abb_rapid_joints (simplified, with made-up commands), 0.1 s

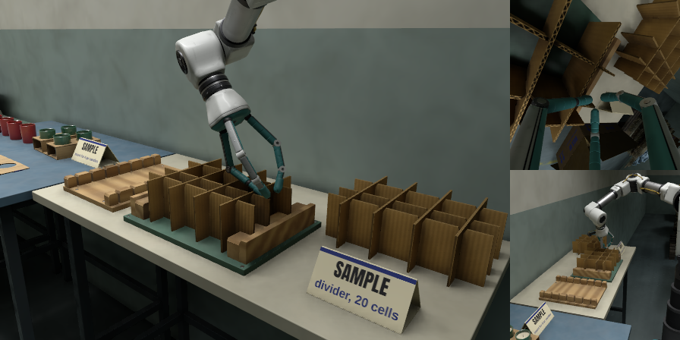R joints 107 35 -124 99 -101 95 -32, 508 -296 110, 3 -59 -81, 4 -80 59, 19, tips 0 -12 197, 16 9 199, -16 9 200. Torso joints 358. Camera -45 -766 380, 71 64 -30, 67 -74 1
MoveAbsJ [107.3,35.0,-123.6,98.5,-100.7,94.9,-31.6], v10, fine, tool0;
g_MoveTo 19.3;
Set_thumb [0.0,-11.8,197.4];
Set_index [15.5,8.8,199.4];
Set_middle [-16.1,9.1,199.6];
Set_torso [357.5];

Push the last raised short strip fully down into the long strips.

MoveAbsJ [107.0,34.7,-123.8,98.3,-100.9,94.7,-31.5], v30, fine, tool0;
g_MoveTo 28.5;
Set_thumb [0.0,-26.0,201.5];
Set_index [15.5,8.2,199.8];
Set_middle [-16.1,9.0,199.6];
